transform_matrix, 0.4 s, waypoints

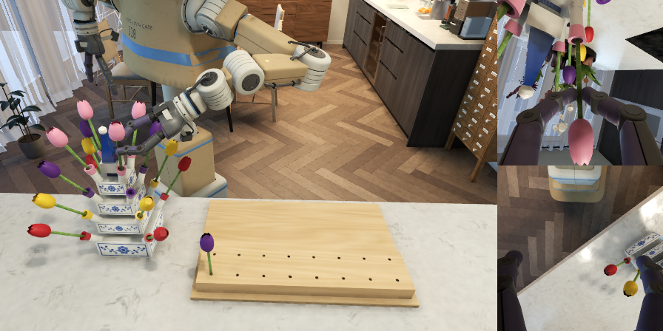R 282 37 340, 0 0 -100, 0 100 0, 126, tips 0 -74 146, 0 74 147. L 422 400 335, 81 -41 -43, 32 91 -28, 1, tips 0 8 146, 0 -9 147. Base. Camera 678 1019 714, -59 -57 -57, -69 73 0
right matrix: -1.000 -0.001 -0.002 0.282 -0.001 1.000 -0.002 0.037 0.002 -0.002 -1.000 0.340; gripper: 0.126; thumb: 0.000 -0.074 0.146; index: 0.000 0.074 0.147
left matrix: -0.501 0.316 0.805 0.422 -0.091 0.907 -0.412 0.400 -0.860 -0.280 -0.426 0.335; gripper: 0.001; thumb: 0.000 0.008 0.146; index: 0.000 -0.009 0.147
base: 0.000 0.000 0.000

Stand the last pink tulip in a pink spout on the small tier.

right matrix: -1.000 -0.001 -0.001 0.282 -0.001 1.000 -0.002 0.037 0.001 -0.002 -1.000 0.340
left matrix: -0.501 0.316 0.806 0.422 -0.091 0.907 -0.412 0.396 -0.861 -0.279 -0.426 0.325; gripper: 0.000; thumb: 0.000 0.003 0.144; index: 0.000 0.000 0.143
